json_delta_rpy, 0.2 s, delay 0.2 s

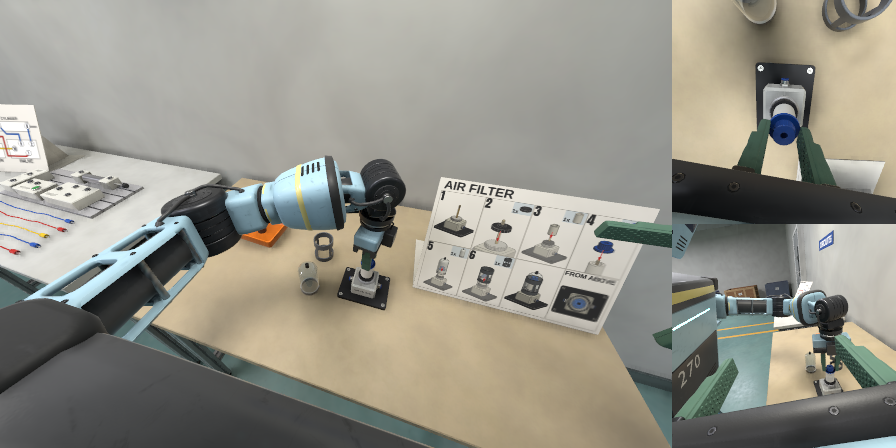R 342 -231 1226, 6 100 -7, 99 -5 9, 110. L 491 35 986, 0 0 -100, 98 -21 0, 31. Base. Head 15 42. Camera 141 22 1408, 71 20 -67, 26 -96 0

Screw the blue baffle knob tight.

{"left": {"position": {"x": -0.1, "y": -0.5, "z": 0.0}, "rotation": {"roll": 0.0, "pitch": 0.0, "yaw": -0.1}, "grip": 0.00}}
